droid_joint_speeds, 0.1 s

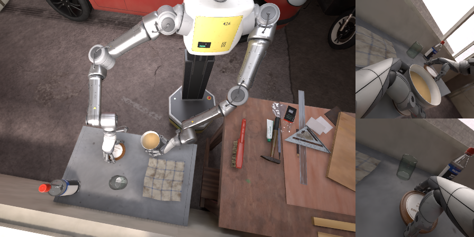R joints 19 69 -26 77 -122 42 -142, 633 -551 947, 9 13 -99, 90 -43 3, 104, tips 9 -9 133, 26 114 134, 7 116 135, -11 116 130. L joints 65 -4 -99 52 66 14 94, 583 -357 952, -42 -87 -27, -91 40 13, 101, tips 9 10 133, 25 -109 136, 7 -106 136, -10 -107 132. Torso joints 870. Camera 824 -228 1937, -37 3 -93, 3 100 2

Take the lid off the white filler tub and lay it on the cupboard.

[0.00, -0.13, -0.06, -0.21, 0.05, -0.15, -0.15, 0.10, 0.000, 0.000, 0.000, 0.000, 0.000, 0.000, 0.000, 0.000, 0.000, 0.000, 0.000, 0.000, 0.00, 0.00, -0.01, -0.01, 0.00, 0.01, 0.01, 0.17, 0.000, 0.000, 0.000, 0.000, 0.000, 0.000, 0.011, 0.004, 0.002, 0.000, 0.000, 0.000, 0.001]
